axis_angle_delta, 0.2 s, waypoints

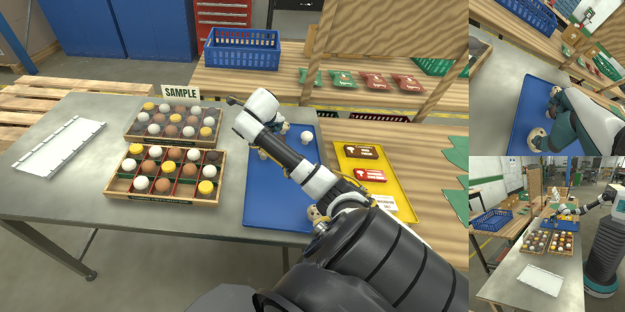R 424 -552 931, 0 0 -100, 33 -95 0, 41, tips 15 8 124, 15 85 125, 7 44 74, -10 41 66, -21 39 59. Base. Head -43 46. Camera 61 -60 1471, 49 -47 -73, -68 -73 1

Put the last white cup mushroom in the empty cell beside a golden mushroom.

position: -2.1 -4.1 0.0; rotation: 0.01 0.00 -1.00 10.1; thumb: 0.0 0.0 0.0; index: 0.0 0.0 0.0; middle: 0.0 0.0 0.0; ring: 0.0 0.0 0.0; little: 0.0 0.0 -0.1
base: 0.0 0.0 0.0
head: 0.1 0.0
